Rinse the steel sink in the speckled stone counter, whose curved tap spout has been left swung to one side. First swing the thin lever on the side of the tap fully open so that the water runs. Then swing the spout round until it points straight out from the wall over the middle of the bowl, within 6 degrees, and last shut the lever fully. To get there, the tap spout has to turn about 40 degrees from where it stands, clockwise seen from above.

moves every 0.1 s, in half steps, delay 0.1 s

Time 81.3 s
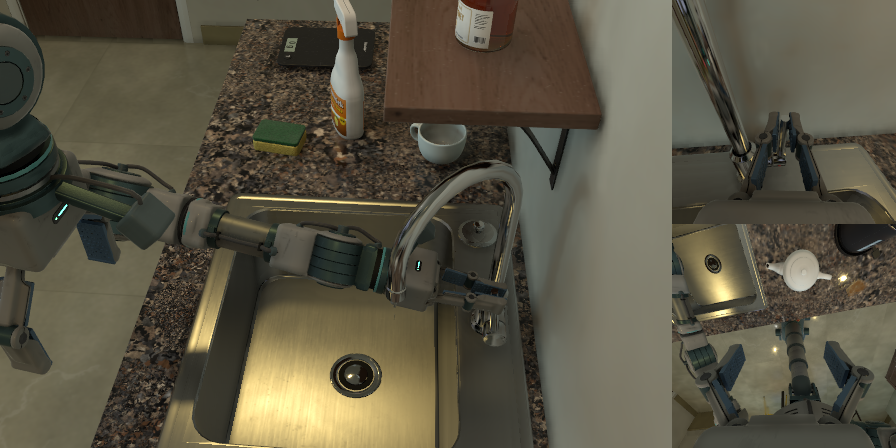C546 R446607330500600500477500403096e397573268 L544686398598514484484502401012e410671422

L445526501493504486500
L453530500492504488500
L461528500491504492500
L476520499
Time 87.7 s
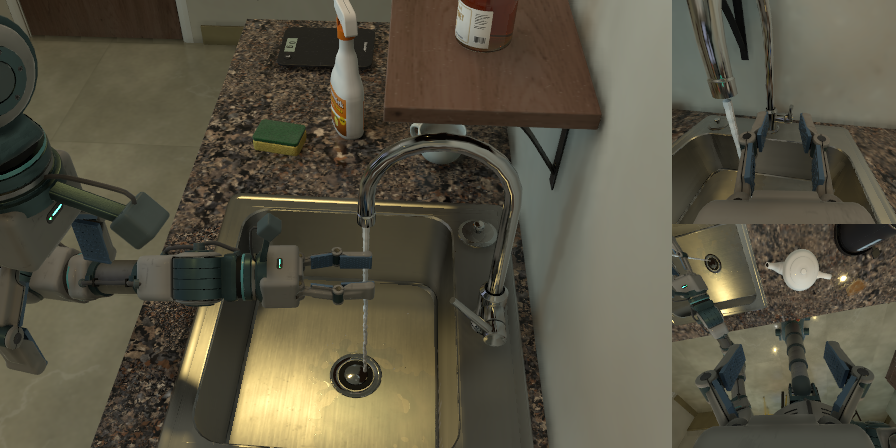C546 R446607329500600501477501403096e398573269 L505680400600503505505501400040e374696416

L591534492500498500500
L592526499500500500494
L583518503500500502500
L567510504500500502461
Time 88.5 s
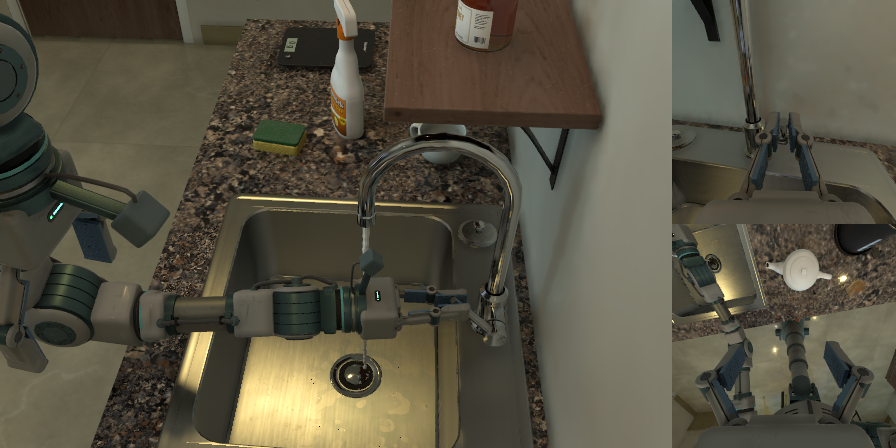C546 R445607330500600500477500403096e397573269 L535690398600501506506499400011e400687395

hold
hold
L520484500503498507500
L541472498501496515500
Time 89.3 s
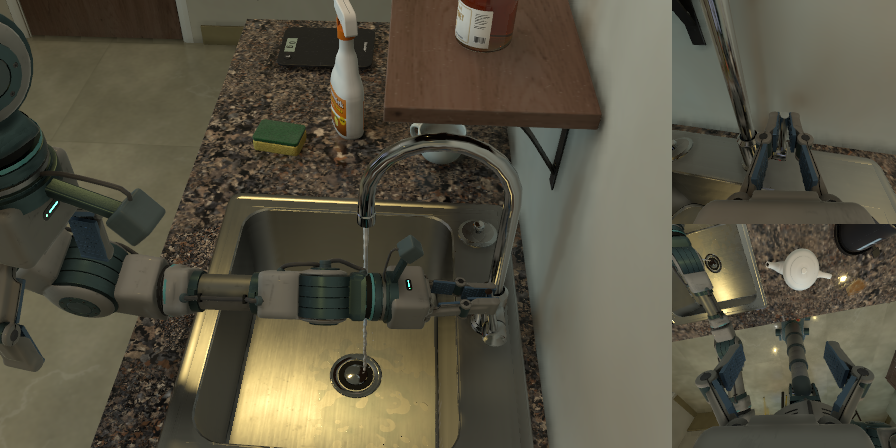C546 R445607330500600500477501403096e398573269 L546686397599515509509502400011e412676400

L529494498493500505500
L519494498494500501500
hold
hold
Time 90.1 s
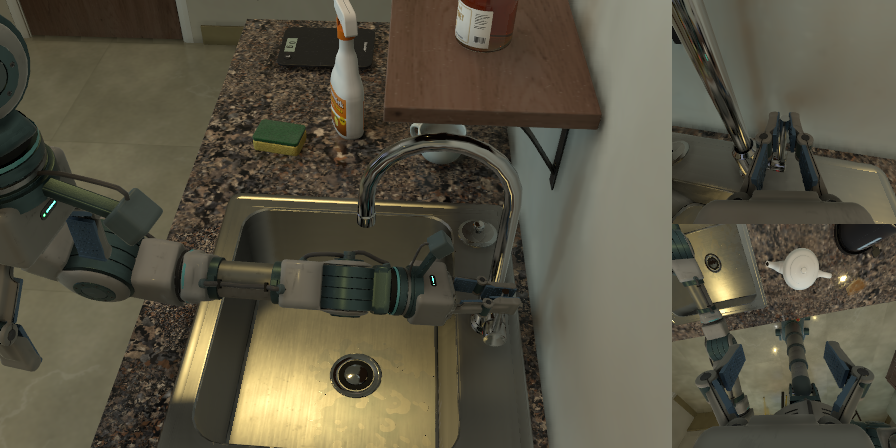C546 R445607330500600500477500403096e398573269 L551685397597521509509502400012e419669398

L492498498
L480492500
L471490500e486514518
L454490497
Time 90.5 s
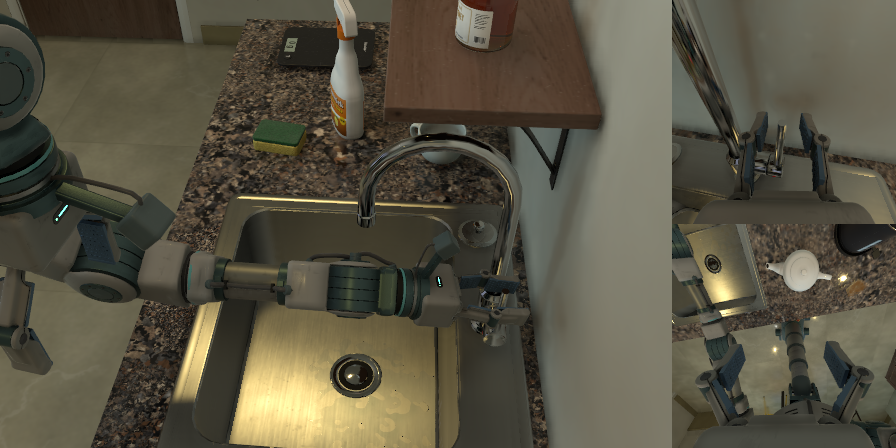C546 R446607330500600500477500403096e398573269 L552686397597521509509500400042e418669399

L434492492500500500519
L419492485
L410490481500498500540
L407488477500498498531
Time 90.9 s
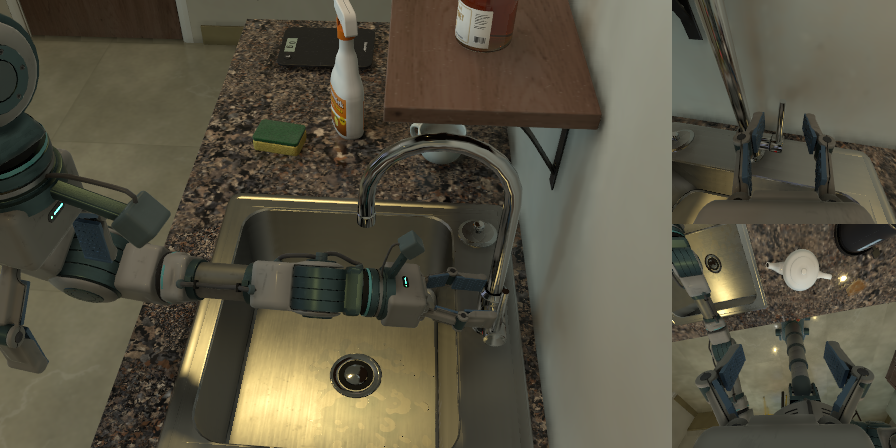C546 R446607330500600501477501403096e398573269 L540685395597521508508500400057e407680406

L408486473500500498521
L412484470
L417486468e446532505
L428486471e455524501
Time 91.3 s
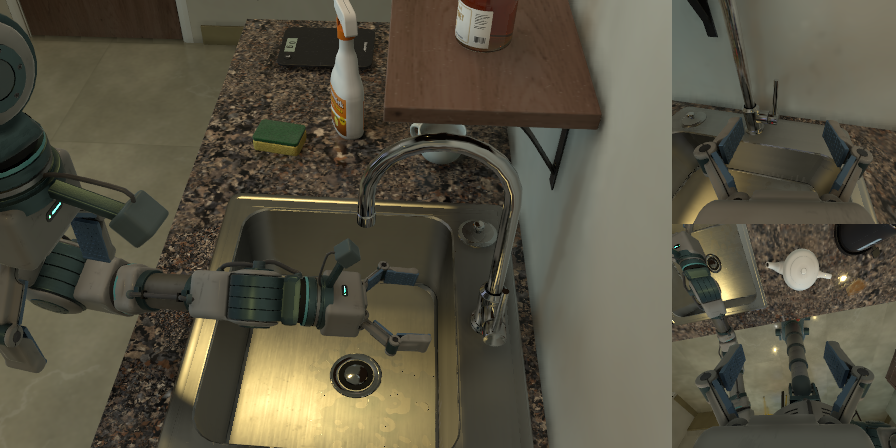C546 R445607330500600501477501403096e397573269 L518683389597521508508500400096e389691409

L442488476e466518497
L466490485e483510494
L487496495e497504495
Le503498496
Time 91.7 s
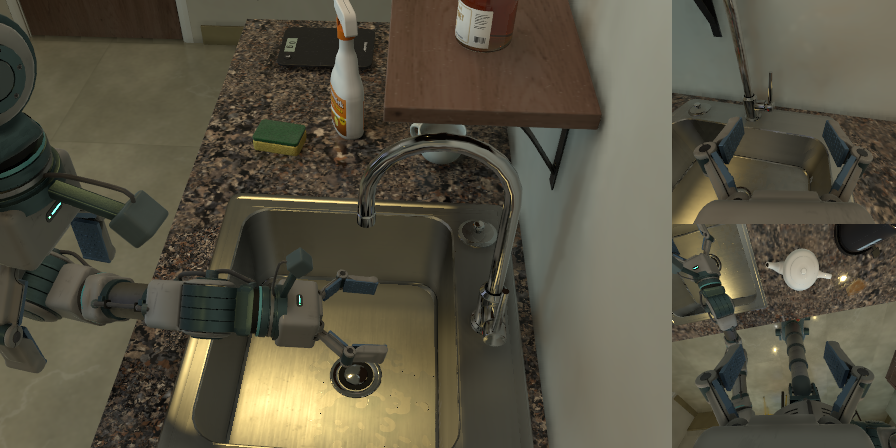C546 R445607330500600501477500403096e398573269 L508681385597521508509500400096e384694409

hold
hold
hold
hold
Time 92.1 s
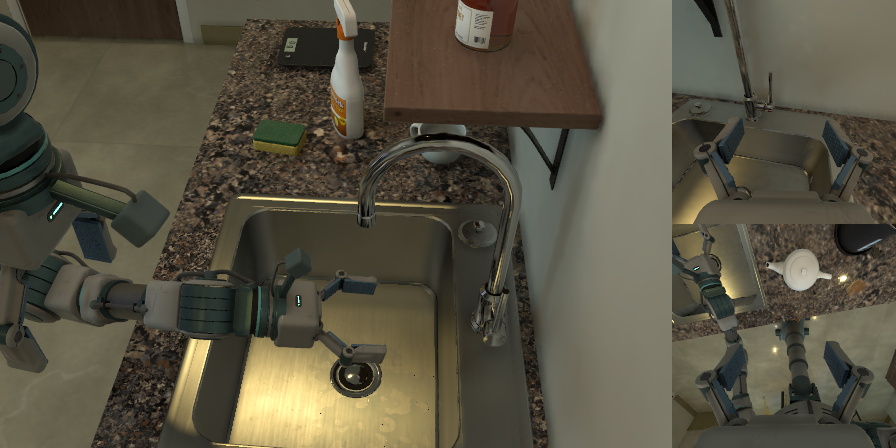C546 R446607330500600500477500403096e398573269 L508682385597521509509500400096e384694409

hold
hold
hold
hold
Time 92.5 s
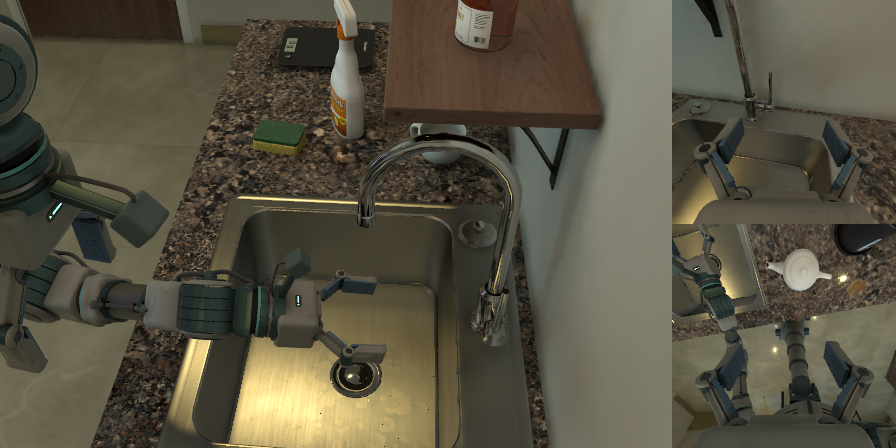C546 R446607330500600500477500403096e398573269 L508682385597521509509500400096e384694409

hold
hold
hold
hold
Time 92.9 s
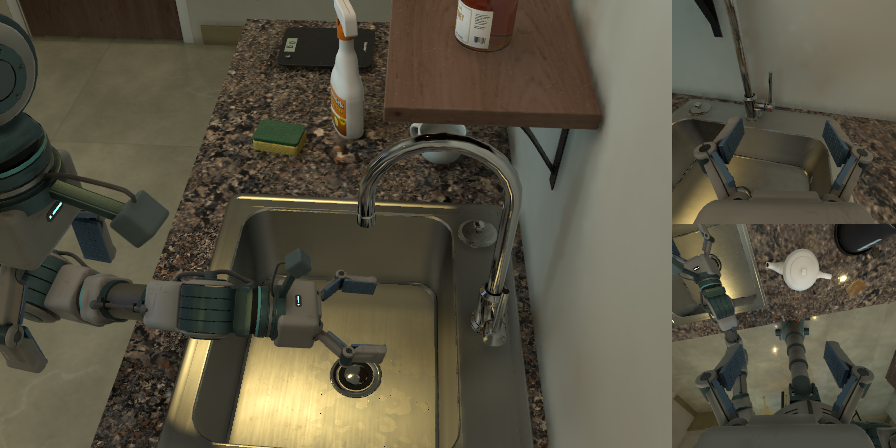C546 R446607330500600500477500403096e398573269 L508681385597521509509500400096e384694409

hold
hold
hold
hold
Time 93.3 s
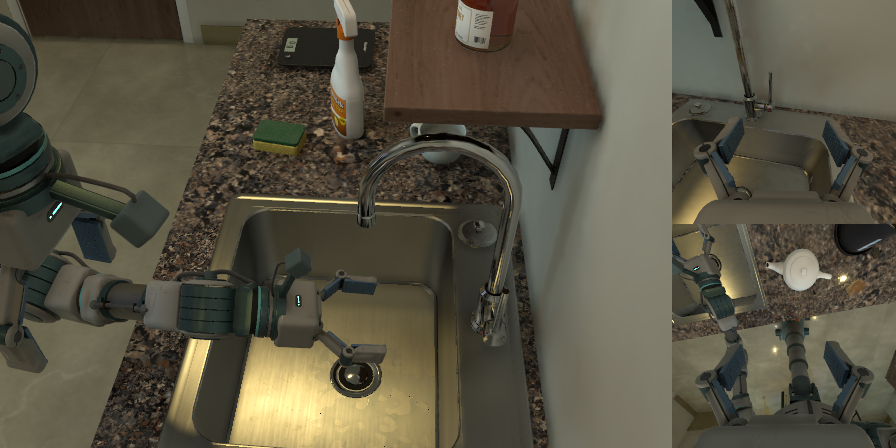C546 R446607330500600500477500403096e398573269 L508681385597521509509500400096e384694409

done
